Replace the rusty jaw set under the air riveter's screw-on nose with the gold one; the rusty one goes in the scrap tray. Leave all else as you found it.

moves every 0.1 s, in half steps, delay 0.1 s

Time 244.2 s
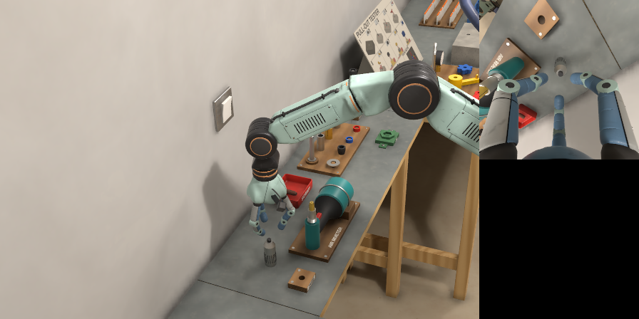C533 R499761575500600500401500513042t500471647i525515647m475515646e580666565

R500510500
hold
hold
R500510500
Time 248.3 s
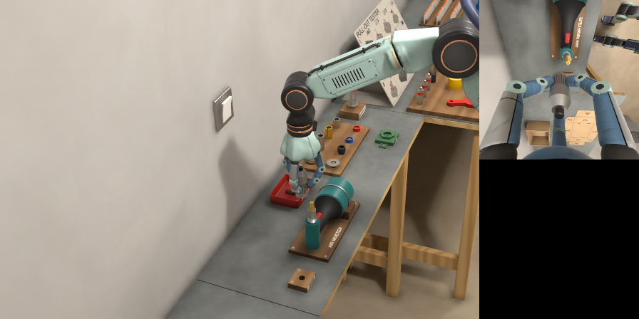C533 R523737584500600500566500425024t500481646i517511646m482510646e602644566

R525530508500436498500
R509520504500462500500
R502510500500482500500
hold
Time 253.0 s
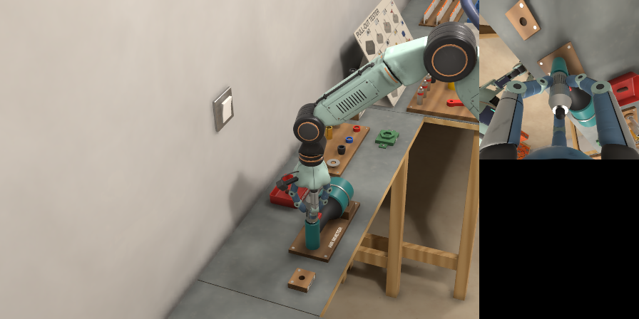C533 R527758586500600500504500600024t500481646i518510646m483511646e598647569

R498502500500610500500
R498502501500608502500
R498504501500610502500
R498504501498608501500i482488490m517488490
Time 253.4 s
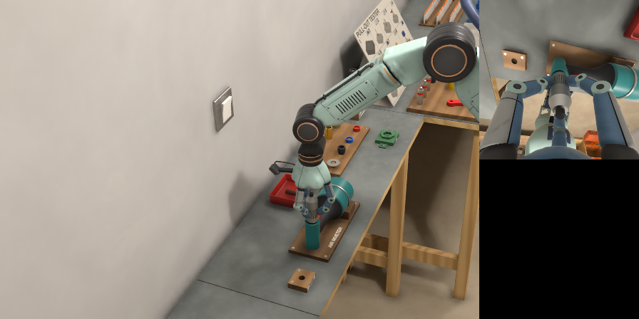C533 R527758586500600500582500557024t500481646i518510646m483511646e598648569

R500502502498594500500
R500502502500570500500
R498504501500540500500
hold
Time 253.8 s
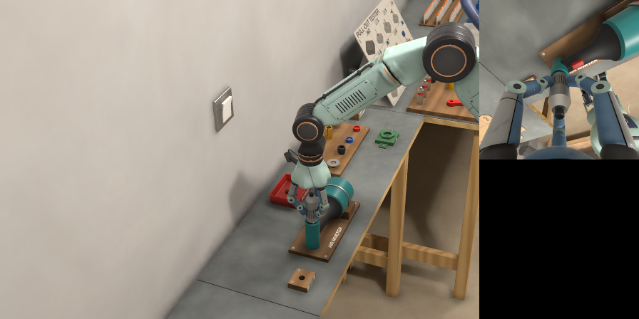C533 R527758586500600500600500502024t500481646i518510646m482510646e598648569

hold
R500502500
hold
R500500500500500500500
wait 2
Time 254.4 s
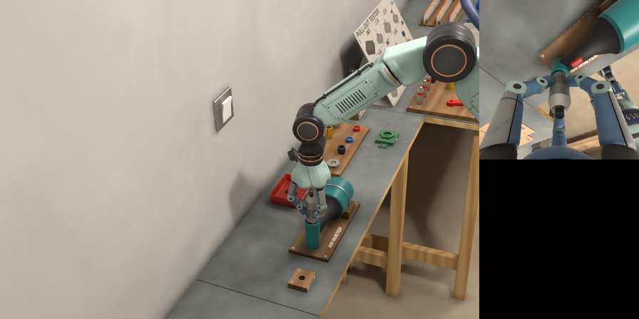C533 R527758586500600500600500496024t500481646i518510646m483510646e598648569

hold
R500500500
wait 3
Rt501514494i482489491m516490491
R500502500t500507497i491495496m508495496
R498504500500494500500t500499500i501500500m500500501
R498504500500470500500t500498500i502501500m498501500
R500504500502444499500t500496500i504502500m497502500
R500502500502418499500t500496500m497502500
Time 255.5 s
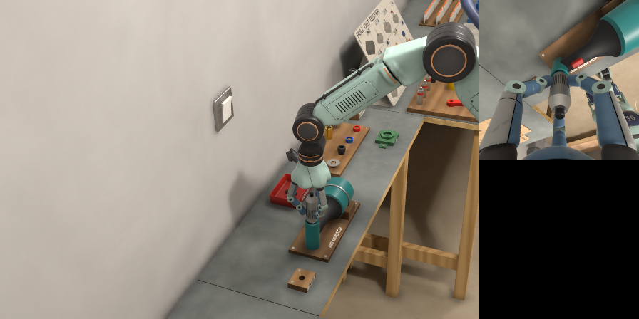C533 R527759586500600500600500505027t500479646i519512647m481511646e598648569

R500500500500400500500m498502500
R500498502500390500500t500497500
R500500500500388500500m499501500
R500500500500390498500i501500500
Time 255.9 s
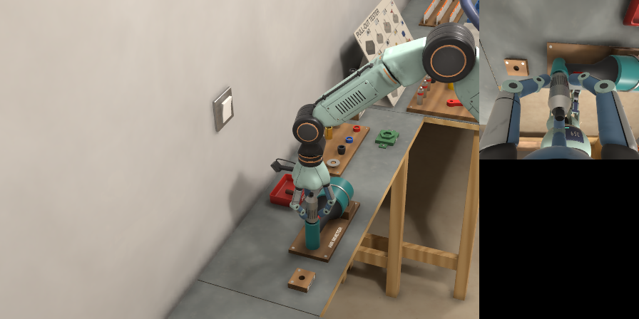C533 R527759586500600500565500576035t500475646i522513646m478513646e598648569

R500500500500390498500t500499500
R500498500500390500500m499500500
R500500500500392500500
R500500500500392500500
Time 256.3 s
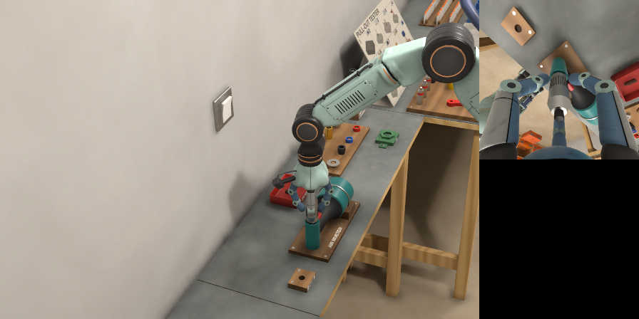C533 R527759586500600500488500599037t500473646i523513646m477513646e598648569

R500500500500388500500
R500500500502392500500
R500500500502392499500
R500498500500390498500
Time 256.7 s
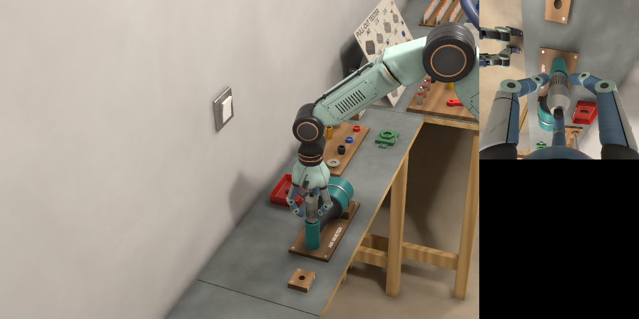C533 R527759586500600500425500566037t500473646i523513646m477513646e598648569

R500500500500390498500
R500500500500390500500
R500500498500388500500
R500500500502390500500
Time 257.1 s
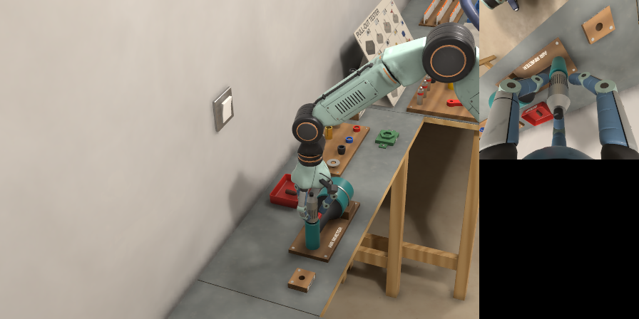C533 R527759586500600499402500479037t500473646i523513646m477513646e598648569

R500500500502390499500
R500498500500388498500
R500498500500390498500
R500500500500390500500
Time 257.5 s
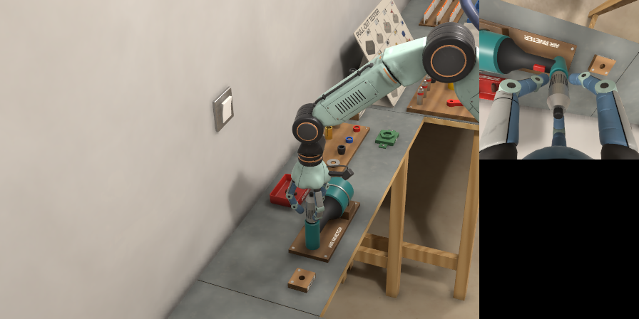C533 R527758586500600500441500419037t500473646i523513646m477513646e598648569

R500500498500388500500
R502500500502390500500
R500500500502392500500
R500500500500388498500
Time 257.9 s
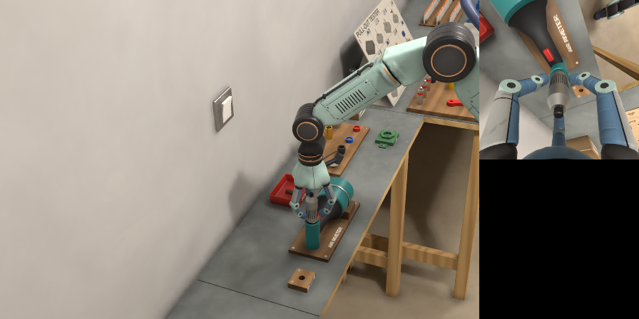C533 R527758586500600500520500402037t500473646i523513646m477513646e598647569

R500500500500392498500
R500500500500408500500
R500498500502428500500
R500498500502460500500
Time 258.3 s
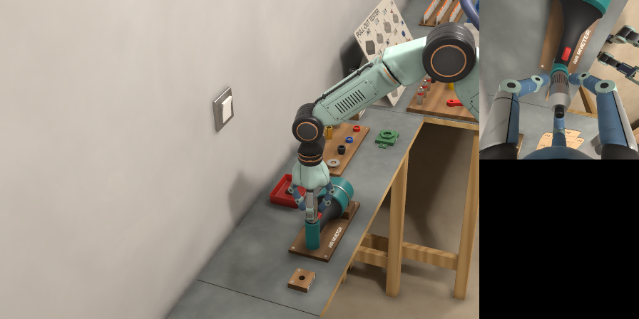C533 R527758586500600500583500444037t500473646i523513646m477513646e598648569

hold
hold
R500502500t500505500i496498500m504498500
hold
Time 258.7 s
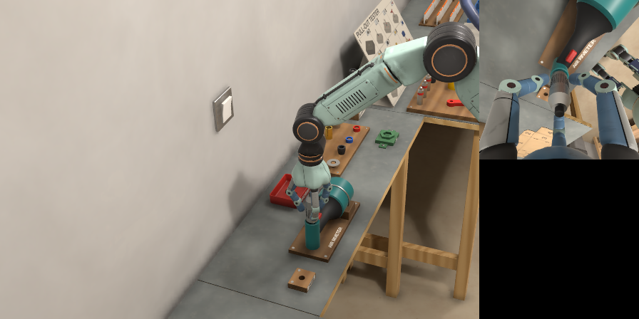C533 R527758586500600501591500459037t500473646i523513646m477513646e598647569

R502502500i496498500
Rt500505500i496498500m504498500
Rt500500501i496498500m504498500
R500500500500506500500i500501500m504498500
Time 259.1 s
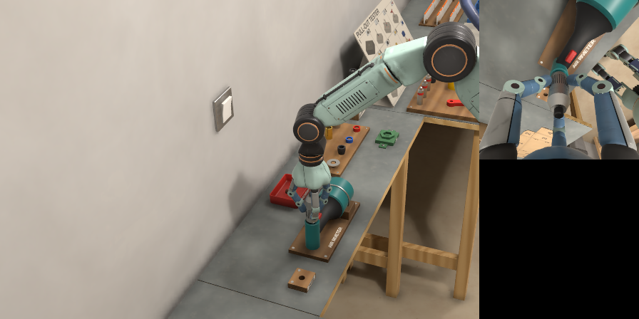C533 R527758586500600501591500459028t500478647i519511647m481511646e598647569

R500500500498530500500t500504498i495497498m504498498
R500502500498556500500t500511495i488493494m510494494
R500502500500582500500t500513494i486491493m512492493
R500500500500600502500i487492493
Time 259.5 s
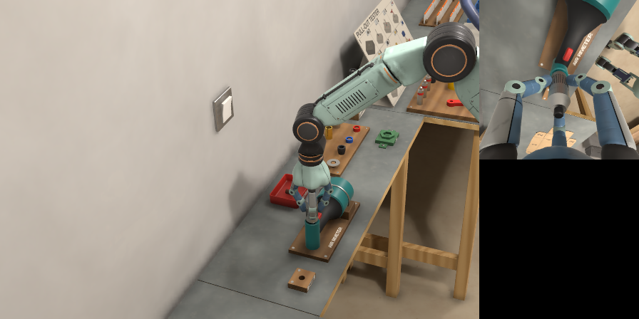C533 R527759586500600500580500440025t500479647i518510647m483511646e598648569

R500500500500608502500t500512495i486492493m512492494
R502500500500610500500t500514494i484491492m513490493
R500500500498608500500t500515493i483490490m515489491
R500500500498610501500t500516493i483489490m516489491
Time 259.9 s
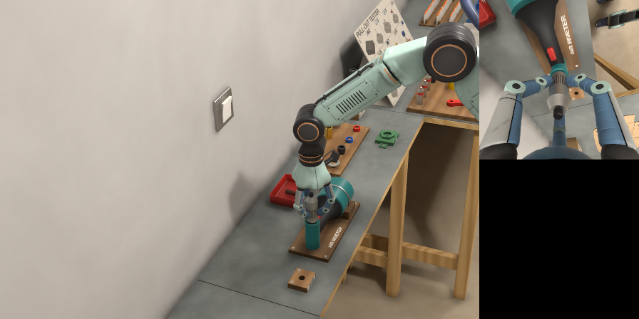C533 R527759586500600500515500401024t500479646i517510646m483510646e598647569

R502500500500608502500
R502500500500610500500
R500500500498610500500
R500500500498610500500
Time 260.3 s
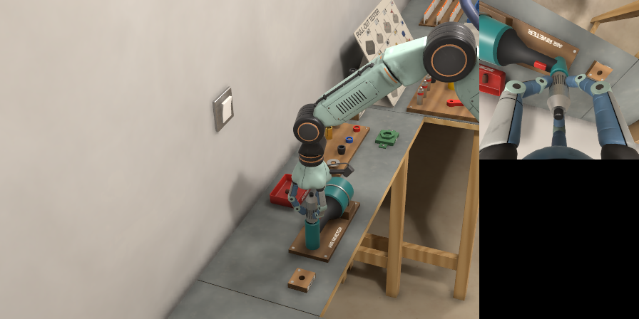C533 R527759586500600500437500422024t500480646i517511646m483510646e598647569

R500500498500610502500
R500500498500610502500
R500500500498608500500
R500500500498610500500i484487490m517489490
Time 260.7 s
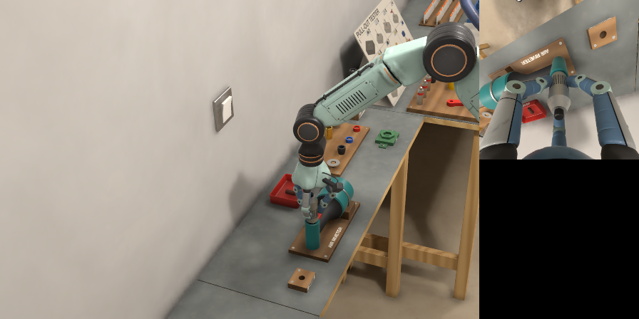C533 R527759586500600500400500504024t500480646i517511646m483510646e598648569

R500500498500610502500
R500500498500608502500
R500500498500608500500
R500500498500610500500
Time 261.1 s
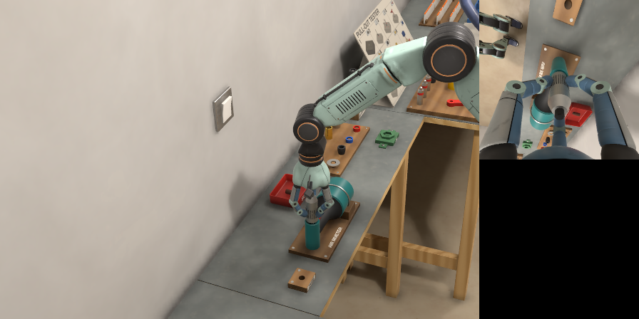C533 R527759586500600500428500570024t500480646i517510646m483511646e598648569

R500500498500612502500
R500500500500610502500m516487490
R500500500500610502500
R500500500500610502500
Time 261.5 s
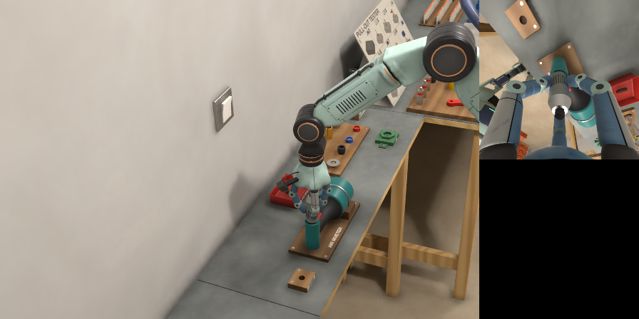C533 R528759586500600500512500599024t500480646i517510646m483510646e598647569

R500500498500610502500
R500500498498612500500
R500500500498610500500
R500500500500606500500
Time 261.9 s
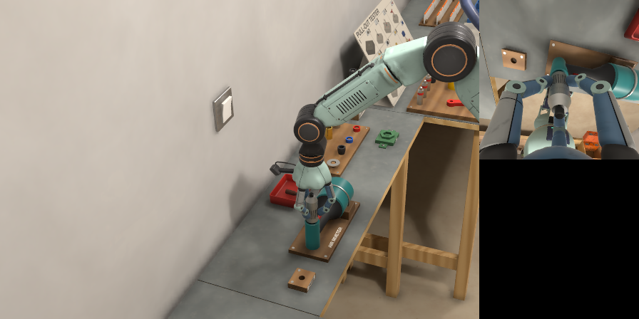C533 R528759586500600500581500558024t500480646i518510646m484510646e598648569

R500500500500594500500
R500500500500570500500
R500500500500540500500m515488491
hold
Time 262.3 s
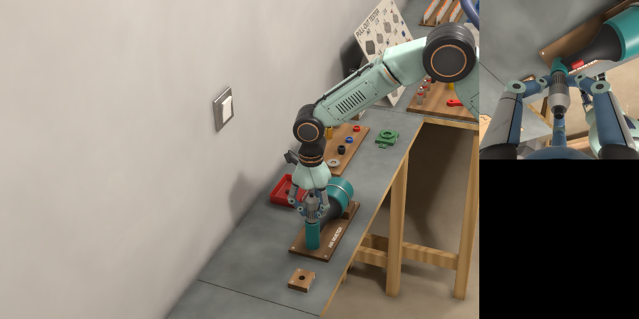C533 R528759586500600500600500500024t500480646i518510646m484510646e598648569

R500500500500502500500
hold
Rt500512495i487491493m511491494
Rt500504498i495497498m504497498
R500500500500494500500t500499500i501500500m499500500
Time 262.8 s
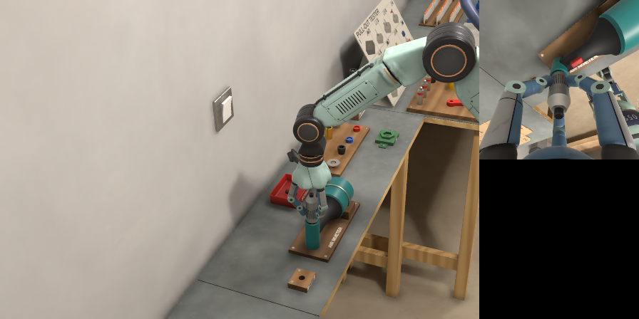C533 R528759586500600500600500498024t500479647i518510646m483510646e598648569

R500500500500472500500t500497500i503501500m497501500
R500500500500446500500t500496500i504502500m496502500
R500500500500418500500
R500500500502400500500
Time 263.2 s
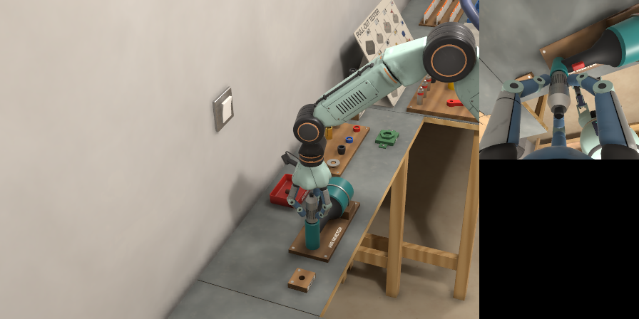C533 R528759586500600500596500527031t500475647i521512646m480511646e598647569

R500500500502392500500t500499500m498501500
R500500500500390498500t500499500i501501500m499501501
R500500500500390498500m499501501
R500500500500392500500
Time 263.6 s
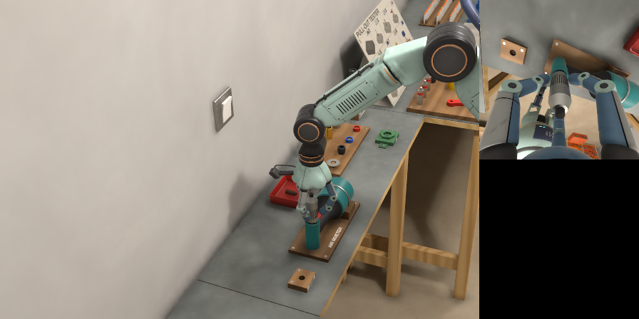C533 R528759586500600500546500589035t500474647i522513646m478512646e598647569

R500500500500390500500m499501500
R500500500500388498500
R500500500502390499500
R500500500500390500500
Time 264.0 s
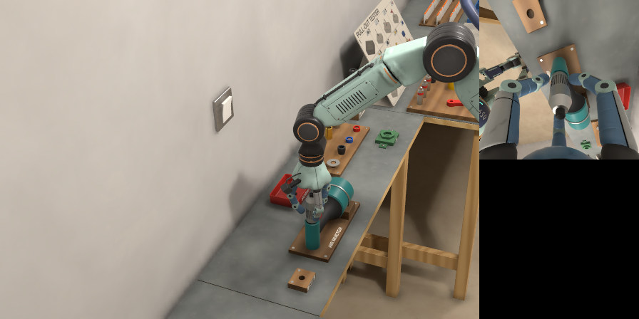C533 R528759586500600500466500594037t500474647i523513646m477513647e598648569

R500500500500390500500
R500500500500390500500
R500500500500388498500
R500500500502392499500
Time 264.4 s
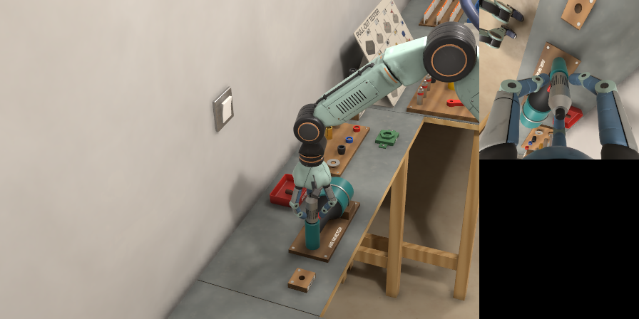C533 R528759586500600500404500528037t500474647i523513646m477514647e598648569

R498500500502392500500
R500500500500390500500
R500500500500390498500
R500500500500390498500
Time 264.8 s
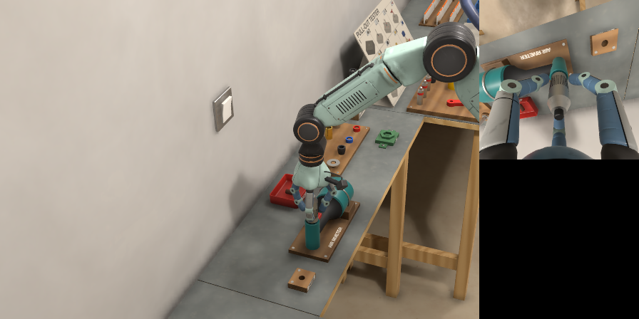C533 R528759586500600500414500449037t500474647i523513646m477514647e598648569

R500500500500390500500
R500500500502388500500
R500500500502388500500
R500500500500390498500
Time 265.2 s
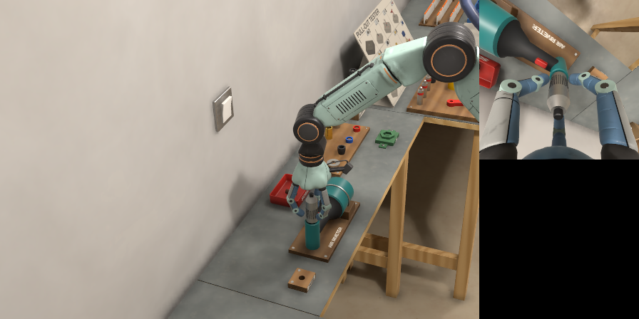C533 R528759586500600500479500402037t500474647i523513646m477514647e598647569

R500500500500390498500
R500500500502392500500
R500500500502392500500
R500500500500394498500
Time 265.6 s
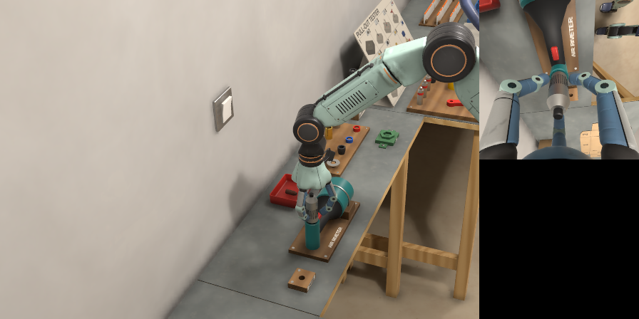C533 R528759586500600500558500418037t500474647i523513646m477514647e598647569

R500500500500406498500
R500500500500430500500
R500500500500462500500
R500500500500486500500
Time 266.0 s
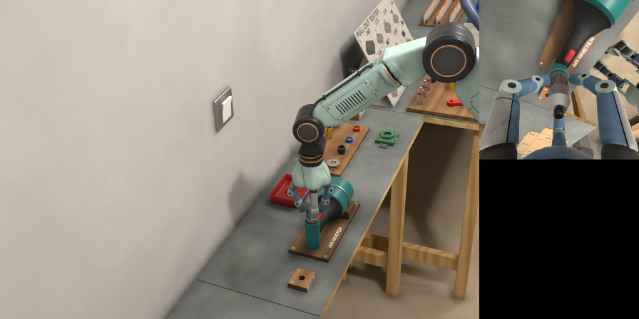C533 R528759586500600500591500459037t500474647i523513646m477514647e598648569

hold
hold
Rt500505500i496498500m504497500
R500500500500502500500
Rt500505500i496498500m504497500
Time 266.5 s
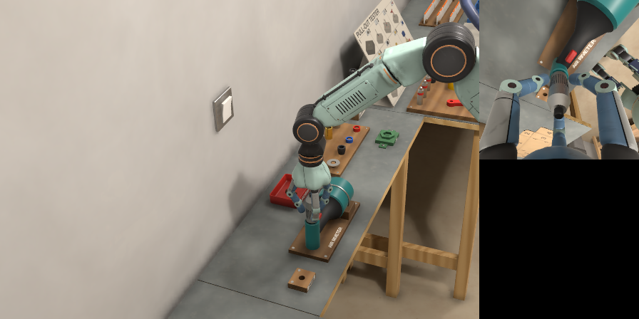C533 R528759586500600500592500460033t500476647i521512646m478512647e598648569

R500498500t500505500i496498500m505498500
R500498500500502500500t500500499i496498500m505498500
R500500500500506500500t500500499i501500500m505498500
R500500500500528500500t500506498i495497498m505497498
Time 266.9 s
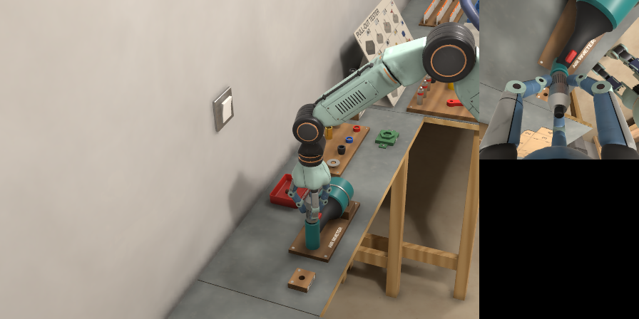C533 R527759586500600500591500459027t500478647i519511647m482511647e598648569

R500500500500556502500t500513496i488493494m511493494
R500500502500582502500t500514495i485492493m513491492
R502500500500600500500
R502500500500610500500i485492493m513490492
